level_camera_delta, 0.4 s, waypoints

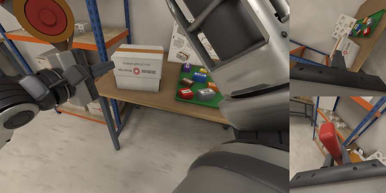R -306 -17 305, -30 40 87, 63 -60 49, 22. L -97 156 305, 52 12 84, 20 95 -26, 0. Base. Head -38 41. Camera 427, 0 66 75, 100 0 0

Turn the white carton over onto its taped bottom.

R500500501500500500478 L501500501500500500500 B540498424 E501500
